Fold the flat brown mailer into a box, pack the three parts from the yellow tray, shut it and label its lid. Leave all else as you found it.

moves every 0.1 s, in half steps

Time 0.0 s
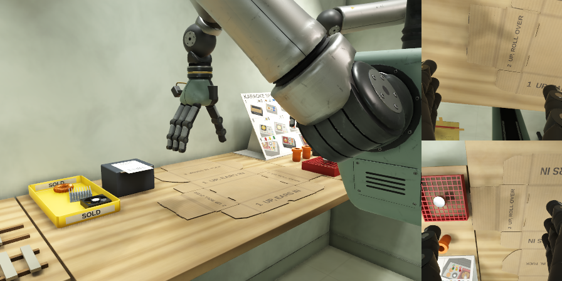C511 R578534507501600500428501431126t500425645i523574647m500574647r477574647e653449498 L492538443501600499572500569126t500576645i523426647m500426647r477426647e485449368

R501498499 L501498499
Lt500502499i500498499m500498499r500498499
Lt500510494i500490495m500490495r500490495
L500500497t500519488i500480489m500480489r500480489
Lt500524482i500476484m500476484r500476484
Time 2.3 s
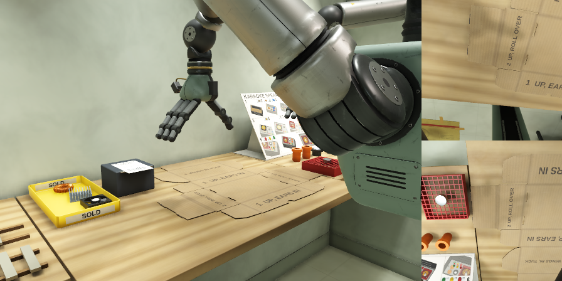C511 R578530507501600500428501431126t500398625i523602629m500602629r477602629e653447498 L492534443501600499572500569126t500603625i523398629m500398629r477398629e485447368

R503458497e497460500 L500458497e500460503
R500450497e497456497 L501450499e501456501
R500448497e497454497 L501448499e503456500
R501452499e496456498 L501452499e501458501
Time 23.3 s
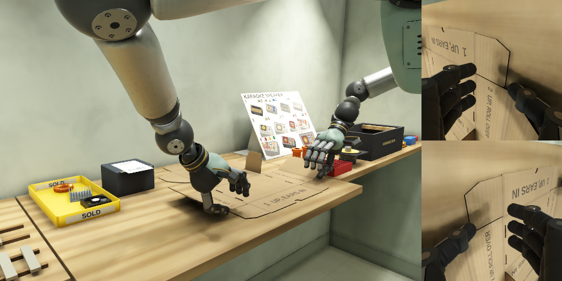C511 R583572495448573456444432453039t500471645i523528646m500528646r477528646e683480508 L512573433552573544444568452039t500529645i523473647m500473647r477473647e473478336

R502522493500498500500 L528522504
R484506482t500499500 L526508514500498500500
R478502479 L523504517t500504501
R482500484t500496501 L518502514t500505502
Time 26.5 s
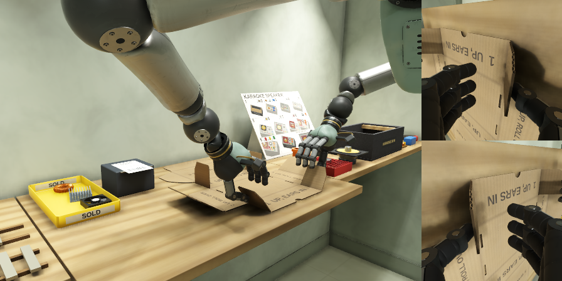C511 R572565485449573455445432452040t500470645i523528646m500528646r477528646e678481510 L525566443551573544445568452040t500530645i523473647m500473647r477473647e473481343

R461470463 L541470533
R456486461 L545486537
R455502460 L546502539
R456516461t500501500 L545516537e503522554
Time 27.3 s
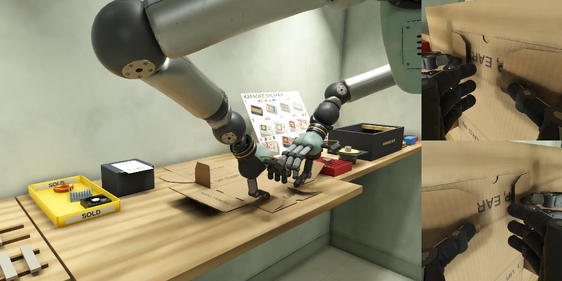C511 R558571473449573455445432452038t500472644i523528646m500528646r477528646e664488512 L539571456552573544445568452038t500528644i523473647m500473647r477473647e474488359

R500516497t500501501 L503516500
hold
R504500499t500496502 L500502497t500505502
R510486505t500494502 L495488491t500507502
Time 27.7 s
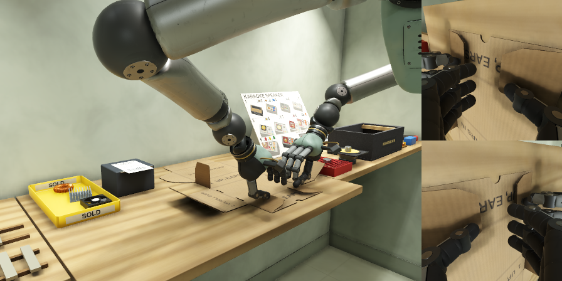C511 R558571473449573455445432452036t500474644i523528646m500528646r477528646e664488512 L539572455551573544445568452035t500525644i523473647m500473647r477473647e474488360

R516462512500500500500t500493502 L488462484t500508502
R519442512t500494501 L487444482t500507501
R513458505 L491460487
L497484494
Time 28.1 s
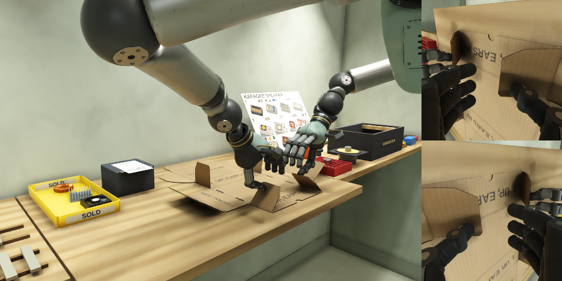C511 R561563476448573456445432452041t500469646i523528646m500528646r477528646e668484512 L536564453551573545445568452042t500532645i523473647m500473647r477473647e472484355

Rt500500499 Lt500501500
Lt500499500
Rt500501499
Rt500501500 Lt500498500
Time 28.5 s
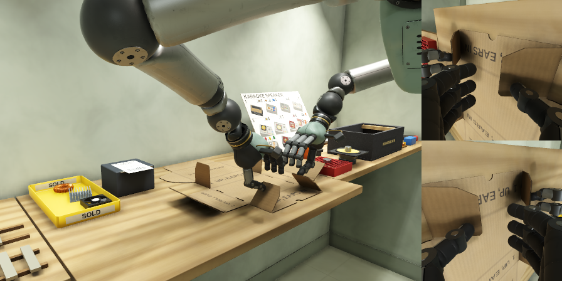C511 R561563476449573455445432452041t500469645i523528646m500528646r477528646e668484512 L536563453552573544445568452042t500532645i523473647m500473647r477473647e472484355

Rt500502500e503522492 Lt500498500
Re506538486 L501500499t500497500
Re506542483
Re504538483
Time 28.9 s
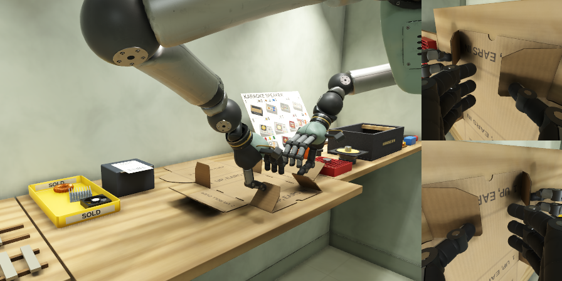C511 R561563476449573455445432452040t500470645i523528646m500528646r477528646e670490510 L536563453552573544445568452040t500530645i523473647m500473647r477473647e472484355

R500498497t500501500e502540482 Lt500498500
Re501542480
Re501542480
Re500542479
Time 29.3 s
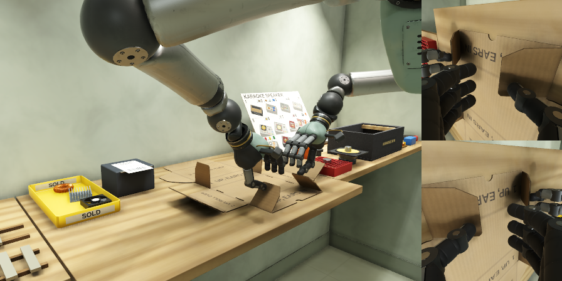C511 R561563476449573456445432452039t500471645i523528646m500528646r477528646e671498506 L536564453552573544445568452039t500529645i523473647m500473647r477473647e472484355

Re495542477 L501498499t500499499
R506486503 L500478497t500503499i500496500m500496500r500496500
R511470506e506500497 L499452496t500508499i500493500m500493500r500493500
R515464508503500500500e511488503 L496442496500508503500t500511500i500490500m500490500r500490500
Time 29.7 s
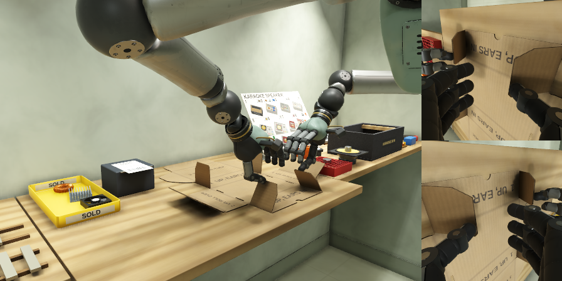C511 R562559477449574456445432452039t500471645i523528646m500528646r477528646e672503503 L536557452552573544444568452047t500533645i523468647m500468647r477468647e472481354

R520466507504502499500 L496444498501518507500t500513500i500489500m500489500r500489500
R522470507509502498500 L496460504501536513500t500513500i500488500m500488500r500488500
R524474503511502498500 L495474507501556518500t500513500i500488500m500488500r500488500
R526486498517502498500 L498484510500568521500t500513500i500488500m500488500r500488500e501458599
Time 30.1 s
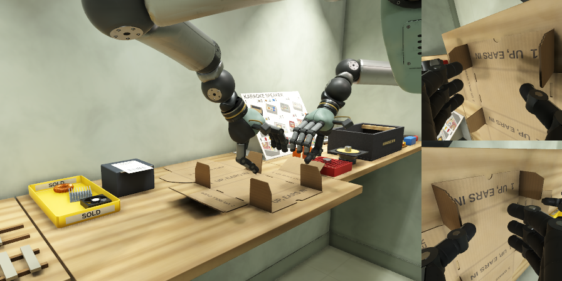C511 R567553478449577462443437448039t500471645i523528646m500528646r477528646e676498504 L535550453555579528425562474075t500547645i523455647m500455647r477455647e470475362

R527498494524504497500 L498488510500572524500t500513500i500488500m500488500r500488500e508448612
R530506491529506496500 L499490511500572524500t500513500i500488500m500488500r500488500
R530508489529504496500 L504490513500572524500t500513500i500488500m500488500r500488500
R527508489526504496500 L509494516500570524500t500514500i500488500m500488500r500488500
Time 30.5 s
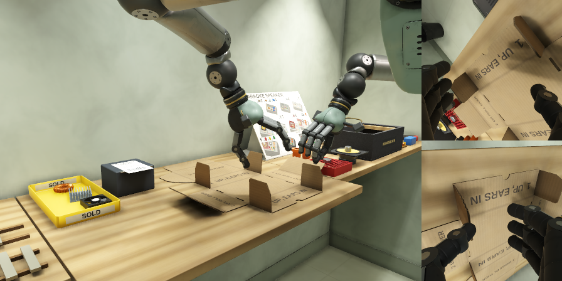C511 R573555477451585480439450438039t500471645i523528646m500528646r477528646e680496503 L535548455548588500414547520104t500561645i523440647m500440647r477440647e474464385

R526508490526504496500 L513500523502570526500t500512500i500488500m500488500r500488500
R526508490526506496500 L517508528502572526500t500512500i500490500m500490500r500490500
R526508490526506496500 L523512528500570524500t500511498i500489498m500489498r500489498e578444615
R527508489527504494500 L522524524500558521500i500492497m500492497r500492497e578452597
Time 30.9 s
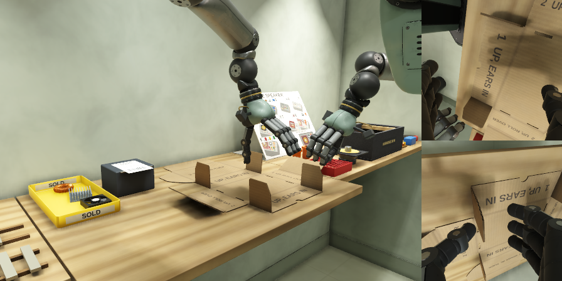C511 R579557476453588499435465433039t500471645i523528646m500528646r477528646e681497503 L538551461527594481429533563126t500575645i523426646m500426646r477426646e487454410

R527510489527504494500 L515540519501540516500t500506498e566482572
R522508488526504496500 L508554509501522507500i500497499m500497499r500497499e539516543
R519510488524504497500e477540486 L501562501e520538522
R515508492519504497500e480562469 L497554497501502501500
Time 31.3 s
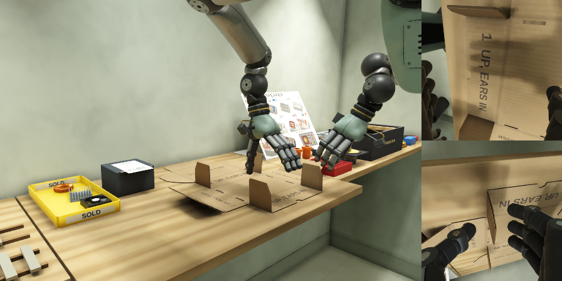C511 R583559474455588514433478429039t500471645i523528646m500528646r477528646e677502501 L540561463519595478437530572126t500579643i523422644m500422644r477422644e497455420

R507504496510502499500e491544473 L500528497
Re496514490 L501504499
R501500499501500499500
hold
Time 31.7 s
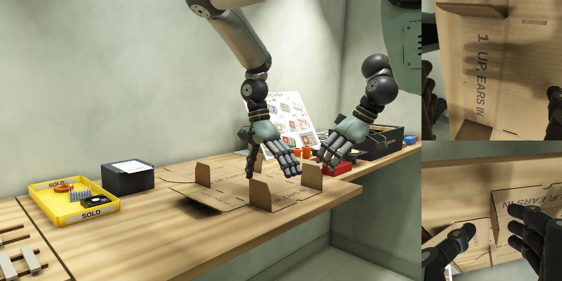C511 R584559474456588519432482429039t500471645i523528646m500528646r477528646e676508498 L540565463519596478438529573126t500580643i523422644m500422644r477422644e497457421

hold
hold
hold
hold
L502498496
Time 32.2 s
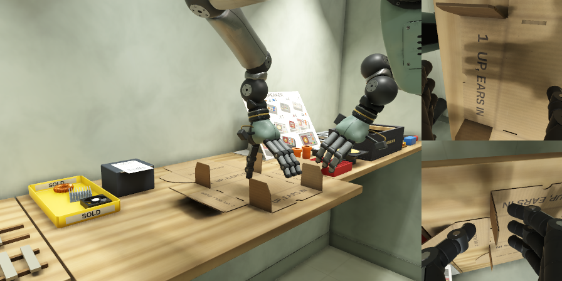C511 R584559474457588519432482429039t500471645i523528646m500528646r477528646e675508498 L540565463519596478437529572126t500580643i523422645m500422645r477422644e497457421

R500498497 L502496493
hold
hold
hold
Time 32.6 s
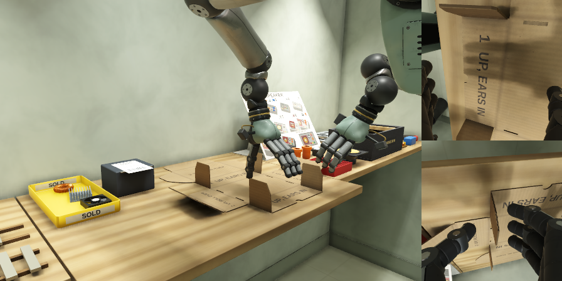C511 R584559474457588519432482429039t500471645i523528646m500528646r477528646e675508498 L540564463519596478437529572126t500580643i523422645m500422645r477422644e497457421

R492518497e511496498 L502522496
R480542499e520502490 L500544494
R474554504e521514481 L500546494
R476550509e518520478 L500534497
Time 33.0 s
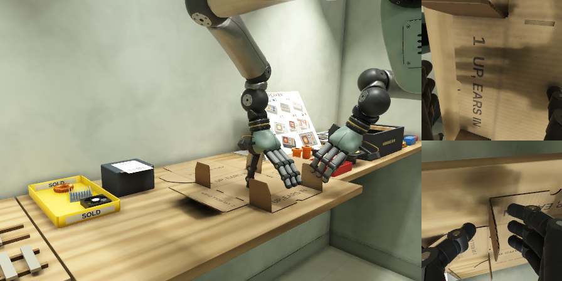C511 R580568475457588519432482429039t500471645i523528646m500528646r477528646e678509496 L540572462519596478438529572126t500580643i523422645m500422645r477422645e498461422

R480540508e514518482 L500530497
R483530505500500503500e512510486 L500532497
R489516502 L499532496
hold
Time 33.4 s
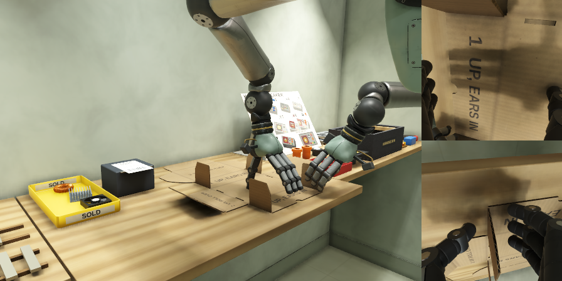C511 R578573476456588519432481429039t500471645i523528646m500528646r477528646e680511493 L540574462515597483436523573126t500579643i523422645m500422645r477422645e498462421

L496526498
R497500503
Rt500509500m500490500 Lt500501499
Rt500523496m500484496
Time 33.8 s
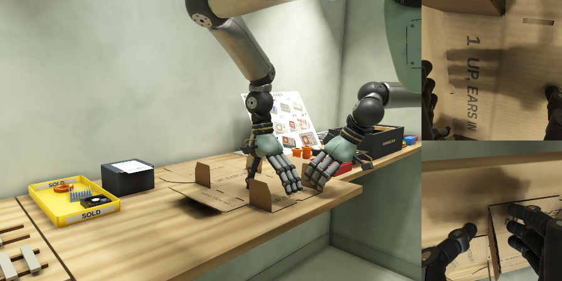C511 R578574476456588519432481429037t500472645i523528646m500526647r477528646e680511493 L540574463514598484435521573126t500578644i523422645m500422645r477422645e497462421

Rt500526493m500482494 Lt500503498
Rt500525491m500482493
Rt500520492m500483492
Rt500522489m500484491 Lt500504499
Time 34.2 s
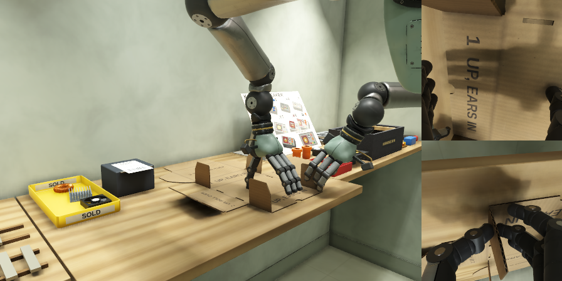C511 R578574476456588519432481429000t500495640i523528646m500510642r477528646e680511493 L540574463514598484435521573126t500578643i523422645m500422645r477422645e497462421

Rt500521490 Lt500504499
Rm500483491
Rt500517491m500480490
Rm500479489
